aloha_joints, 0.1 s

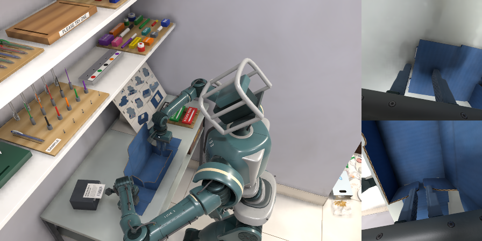R joints 79 34 -90 106 79 -86 -19, 427 -107 820, 1 1 -100, 100 1 1, 17. L joints 76 55 -96 106 81 -72 52, 427 239 766, -1 -8 -100, 0 -100 8, 41. Torso joints 325. Base. Camera -53 819 1984, 27 -68 -68, -93 -36 -1
[1.331, 0.965, -1.678, 1.844, 1.409, -1.259, 0.900, 0.37, 1.375, 0.599, -1.565, 1.845, 1.380, -1.499, -0.326, 0.16, 0.325, 0.000, 0.000, 0.000]

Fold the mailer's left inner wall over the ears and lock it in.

[1.325, 0.960, -1.679, 1.835, 1.405, -1.253, 0.898, 0.37, 1.359, 0.595, -1.579, 1.833, 1.372, -1.491, -0.329, 0.18, 0.324, 0.000, 0.000, 0.000]
